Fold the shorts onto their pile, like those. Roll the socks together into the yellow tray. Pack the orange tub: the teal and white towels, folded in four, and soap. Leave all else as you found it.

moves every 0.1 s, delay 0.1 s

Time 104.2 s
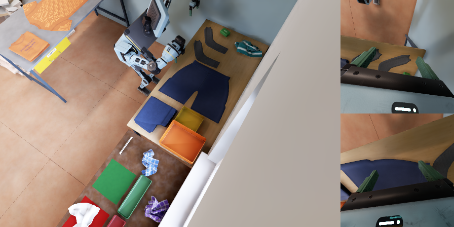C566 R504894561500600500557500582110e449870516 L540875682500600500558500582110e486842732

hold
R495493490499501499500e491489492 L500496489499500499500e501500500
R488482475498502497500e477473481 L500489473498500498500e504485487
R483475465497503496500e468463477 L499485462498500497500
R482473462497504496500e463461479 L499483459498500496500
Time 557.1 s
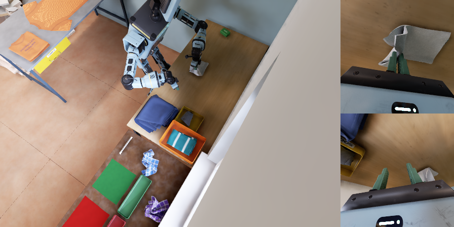C566 R498891482531594514458500591050e404842464 L541906539506599490548506588006e554862619

L508494515493501504500
L508495515493501504490
L507500514493501504500
L507504514492501504500
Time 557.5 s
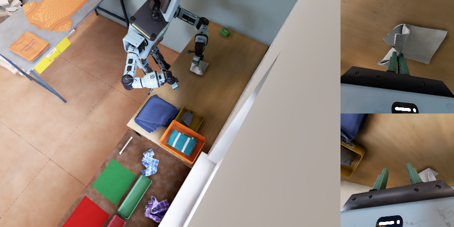C566 R498891482531594514458500591050e404842464 L545903545500598479548519586005e558864632

L507507514491501505500
L508507514491501505500
L508506514491501505500
L507506514491501505500
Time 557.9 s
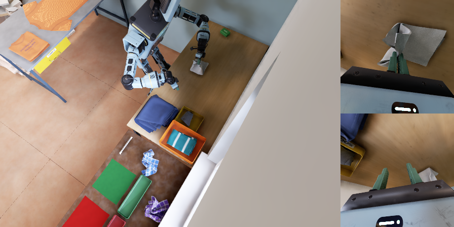C566 R498891482531594514458500591050e404842464 L548905552493594467548532582005e558869646

L507507513491501504500
L507507513491501504500
L507510514491501505500
L507513514491501506500
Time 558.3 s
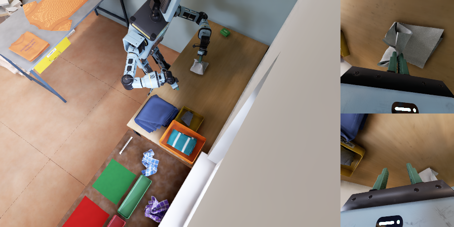C566 R498891482531594514458500591050e404842464 L552908558486588455546546576005e557873659

L507514513490501505500
L507514513490501505500
L507515513490501505500
L506513512491501505500e492504520
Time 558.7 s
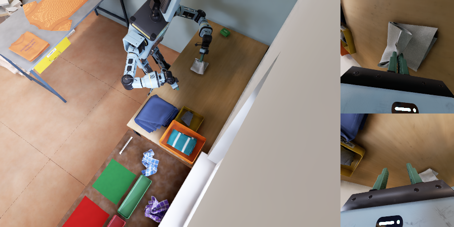C566 R498891482531594514458500591050e404842464 L555914564478579443543560567005e553877671

L503508507494500503500
L501502502498500501500
hold
hold
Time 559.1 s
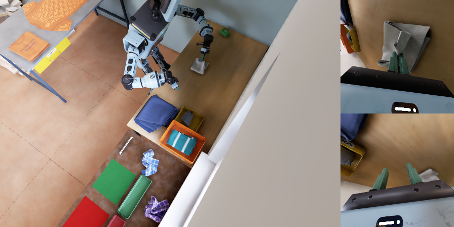C566 R498891482531594514458500591050e404842464 L556918567474573437541568561005e551878676

hold
L501503502497500501500
L502506503495500502500
L502507504495501503500
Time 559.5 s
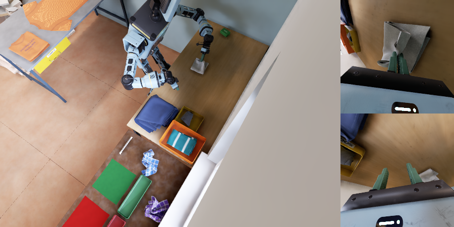C566 R498891482531594514458500591050e404842464 L557918567474572436540569560005e550878677

L502506504495501503500
L502506504495500502500
L502507504495500502500
L502507504494500503500
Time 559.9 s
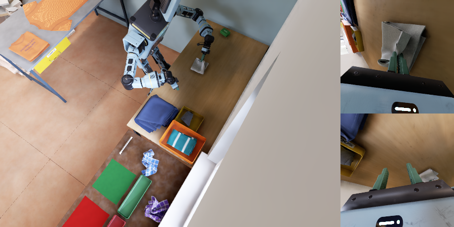C566 R498891482531594514458500591050e404842464 L557921569470566431538574555005e548881679

L501506504495500503500
L501503502497500501500
hold
L500500500
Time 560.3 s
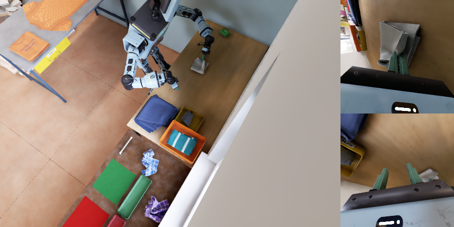C566 R498891482531594514458500591050e404842464 L558923570468560427536579550005e546883681

hold
L500500500500500500515
L500500500500500500504
L500499500500501501512
hold
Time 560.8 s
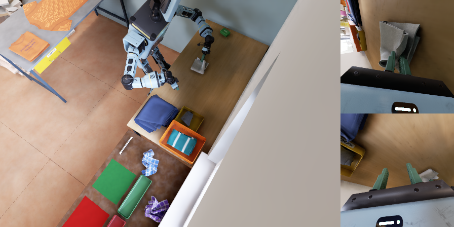C566 R498891482531594514458500591050e404842464 L558923570468561427536579550012e546883681

L500499500500500500513
L500499501
L501499502
L503500507
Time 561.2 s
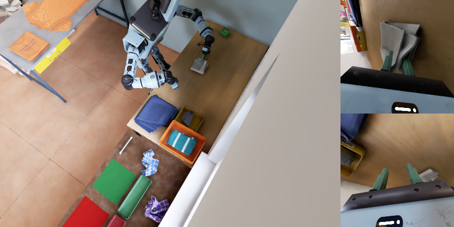C566 R498891482531594514458500591050e404842464 L558923570468560427536579550025e546883681

L506501512
L507500514
L507501514
L508501514
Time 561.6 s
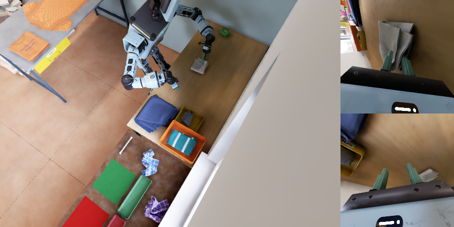C566 R498891482531594514458500591050e404842464 L560923575468560427536579550025e545882684

L508499514
L508491515504500498500
L507484514508499496503
L508479514510499495500
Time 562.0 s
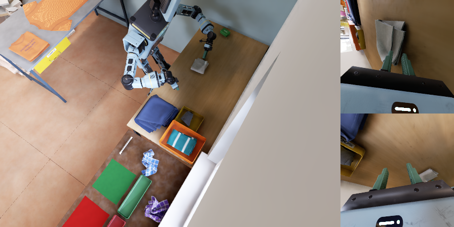C566 R498891482531594514458500591050e404842464 L564922581468563429537577552025e545879688

L507480514509499496500
L505488508505499497500
L502497502502500499500
L500500500
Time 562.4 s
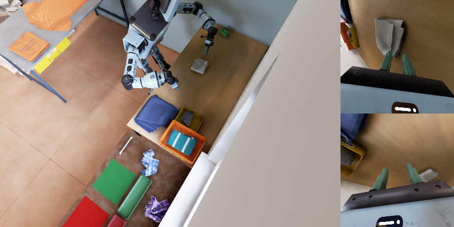C566 R498891482531594514458500591050e404842464 L567914586474572436540568561028e547872691

hold
hold
hold
R511503514501506502500
R522507528503512503500e530500498
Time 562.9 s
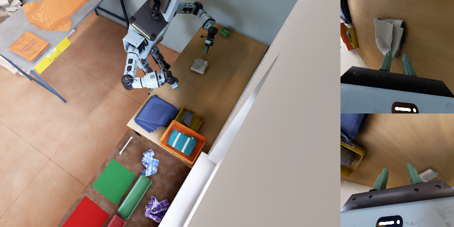C566 R498891482531594514458500591050e404842464 L567914586474573437541568561028e548872691

R526509534504515504500e536502499
R526507533503515504500e538504501
R525508533503514504500e540505504
R525508533504514504503e540505506
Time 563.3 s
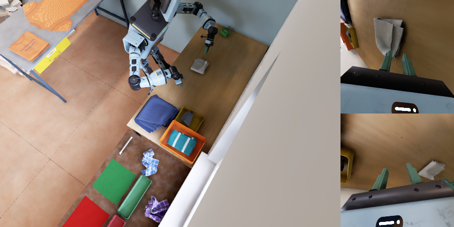C566 R508894495528595513477494597050e419843463 L567914586474573437541568561028e548872691

R525509533504515504500e540505508
R525509533503515504500
R525507532503514503500
R525508533504514504500
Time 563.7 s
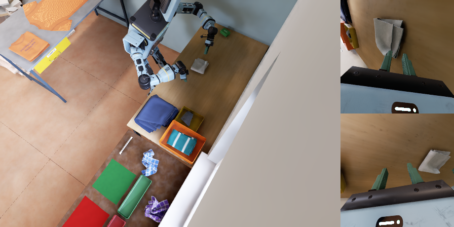C566 R520898510525596512500488599053e437845467 L567914586474573437541568561028e548872691

R525508532504515504500
R525507533503515503500e537503519
R524508533503514503500e536503521
R525508533503514504503e534505524
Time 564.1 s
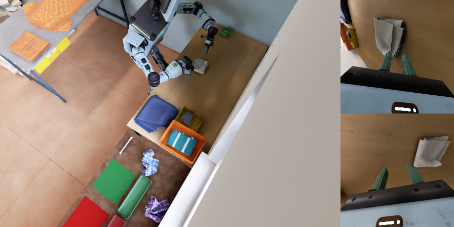C566 R531901524522597512523483596053e455848474 L567914586474573437541568561028e548872691

R525508532504515504500e533506526
R523507530503514503500
R514505519502508502500
R505500506
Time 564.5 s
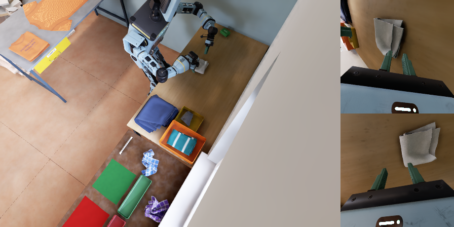C566 R542905539518598512545481587056e469850485 L567914586474573437540568561028e548872691

hold
hold
hold
hold
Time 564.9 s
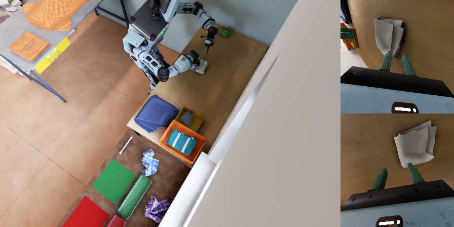C566 R543905540518598513546480586056e471851487 L567914586474573437541568561028e548872691

R499500498 L494500492506500497509
R497500497 L488499484511500495517
R496500496 L485498481513499494500e513496476
R497500495 L486499482513499494509e513496473
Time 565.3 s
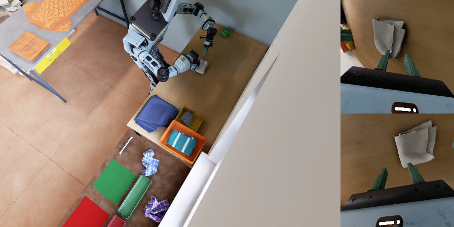C566 R542905540518597513546480586056e470851486 L564914583477579443543561566045e550872687

R497500496 L487499482513499493500
R497500496 L486499482513499494508
R497500496 L486498482513500494500
R497500496 L488499484513500494500
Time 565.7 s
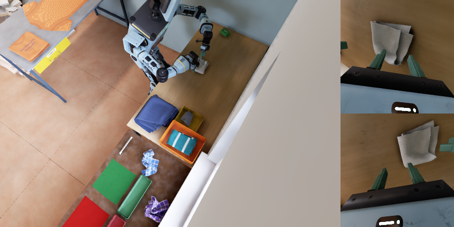C566 R541905538518597513546480586056e468851485 L558913575486590459547542578062e555871674

R497500496 L493507490512499494500
R497500496 L497516497512499494500
R497500497 L499520500511499494500
R497500497 L500519500510499494500
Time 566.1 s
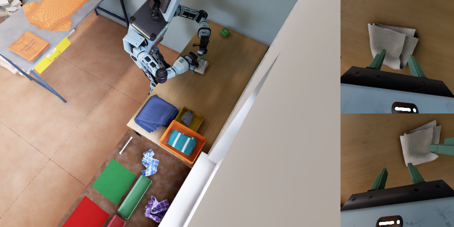C566 R540905536518597513546480586056e467851483 L555917571495597477549522584062e557871660

R497500496 L500515500506500496500
R497500496 L500511500
R497500496 L500510500500500500500
R497500497 L500509500
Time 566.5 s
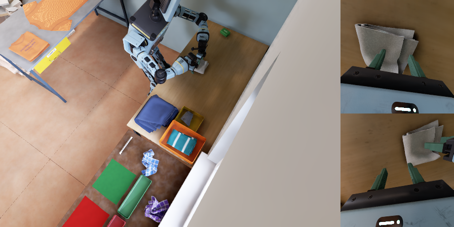C566 R538905534518597513546480586056e465851482 L555924570501599486550511586062e557873655

R498500498 L500506500
hold
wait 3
L500501500
hold
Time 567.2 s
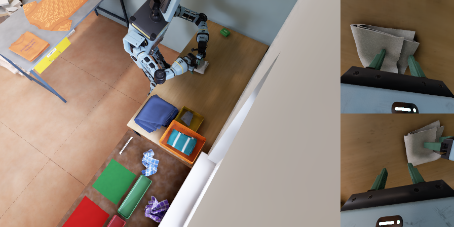C566 R537905533518597513546480586056e464851481 L555926570501599486550511586062e556874655

L500502500
hold
L500502500
hold
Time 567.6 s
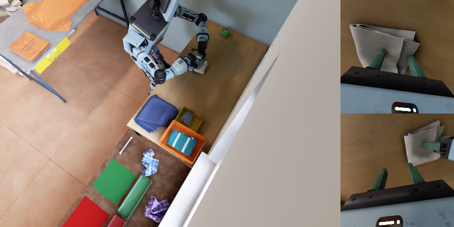C566 R537905533518597513546480586056e464851481 L555927570501599486550511586062e556874655

hold
L500501500
hold
hold
L500501500
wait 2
L500502500501500499497
L500502501501500499493
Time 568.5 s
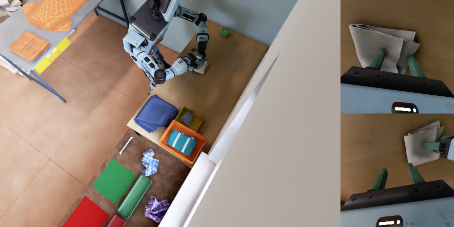C566 R537905533518597513546480586056e464851481 L555927570501599486550511586062e556875655

L501501502
L501501502500500500497
L501501502
L501501502500500501497
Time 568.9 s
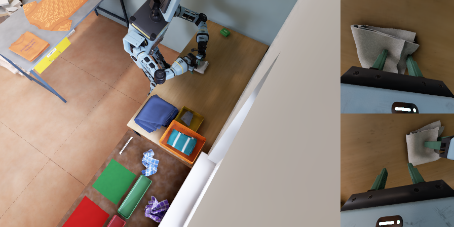C566 R537905533518597513546480586056e464851481 L555928571502599487550510586052e556875655

L501501502499500501500
L501501502499500500497
L502501503
L502501503499500501497
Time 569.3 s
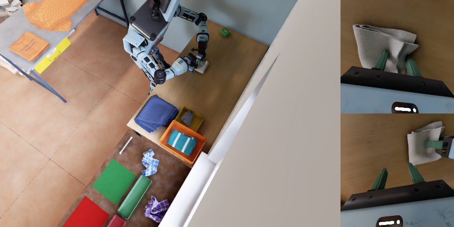C566 R537905533518597513546480586056e464851481 L555927571502599486550512586047e556875657

hold
L501502502499500501497
hold
L501501502499500500496
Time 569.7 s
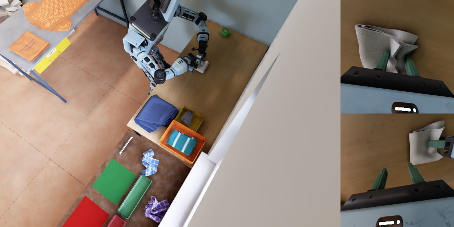C566 R537905533518597513546480586056e464851481 L556928572500599484550514586041e556875658

hold
L501501502499500501500
hold
hold
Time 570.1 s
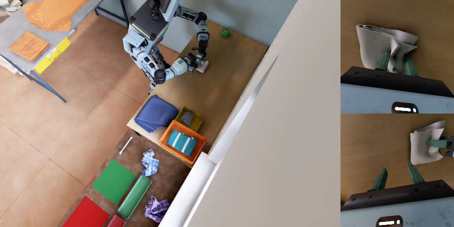C566 R537905533518597513546480586056e464851481 L556927573500598482550515585037e556875660

hold
hold
L500501500504499498495
L499500499508499496490
L499499498511499495490
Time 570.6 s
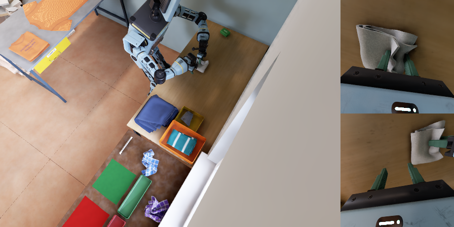C566 R537905533518597513546480586056e464851481 L556927573501599484549513586037e556875659

L499498498512499494500
L499498498513499493500
L499498498513499493500
L499499499511499494497
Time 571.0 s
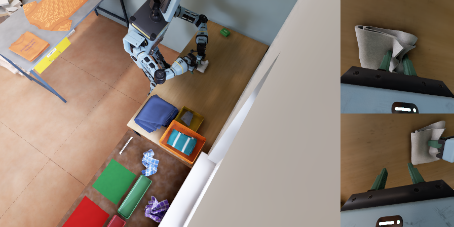C566 R537905533518597513546480586056e464851481 L556927572510599502548493587028e556873648

L499498499509499495500
L500499500506500497500
L500500501502500499500
hold
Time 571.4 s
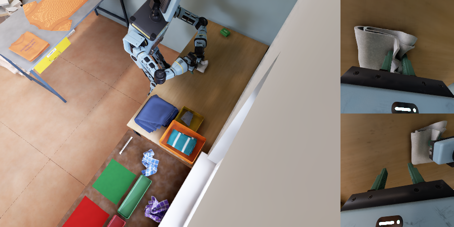C566 R537905533518597513546480586056e464851481 L555926572517597516546478586025e556872640

hold
hold
R494500490 L500499499505500497500e503491489
R487499481 L500498498510500494500e503483478
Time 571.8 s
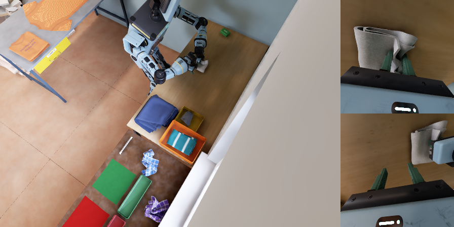C566 R537905533518597513546480586056e464851481 L555926572517597515546478586025e556872640

R485498476 L500497498511499493500e501482474
R485498477 L500497498511499494497e499483474
R485499478 L500498499511499495496e498485475
R487498480 L500497499509499495509e498485478
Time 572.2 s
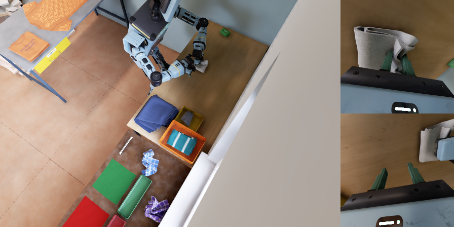C566 R531905524519597513546480586056e456850475 L555925571526592531543461582025e556865630

R492499487 L500497500
L500497500501500499500e501491495
Le501493497
hold
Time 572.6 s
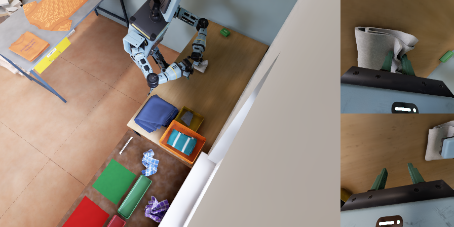C566 R527904518519597513546480586056e450850472 L555924571530587538540452578024e556860624

hold
hold
hold
L500501501501500499504
L501502502502499499508e499495495
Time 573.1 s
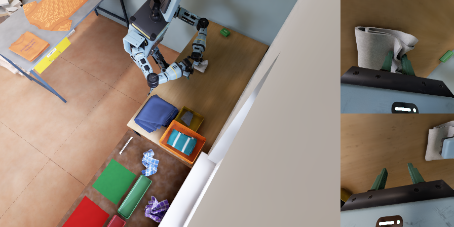C566 R528904518518597513546480586056e450850472 L555924571530587538540452578025e556859624

L501502501503499499500e499492493
L500501501503500498503e499493493
L500501502502500499500e500494495
Le501493498
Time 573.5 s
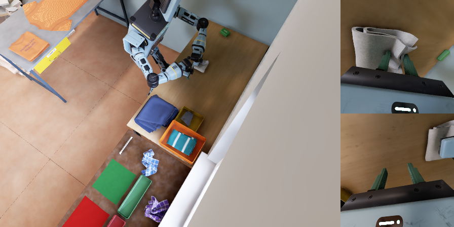C566 R528904518518598513546480586056e450850472 L555924572532585542538448576035e556857621

L501500501
hold
hold
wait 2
R502501503 L501501503498500501509
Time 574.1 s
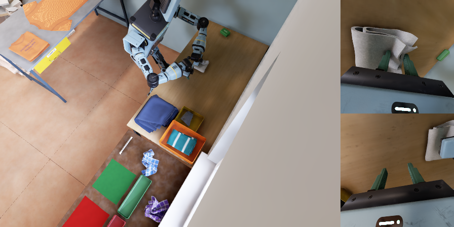C566 R528904518518597513546480586056e450850472 L555924572531585542538448576035e556855621

R504502507 L502500506495501502519
R505502509 L503500507492501504500
R505502508 L503500505490501506506
R505503507 L503499505488501507500
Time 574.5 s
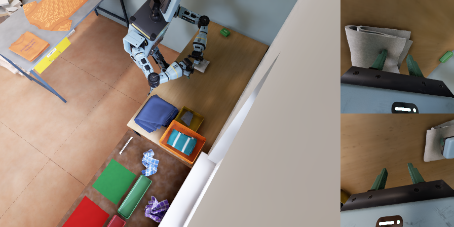C566 R529905521518597513546480587056e453850474 L556924574529589535540455580054e559854627

R505503507 L502496503487501508500
R505502508 L501492502486501508500
R505502508 L501489502485501508500
R504503507e507498504 L502488503485502508500
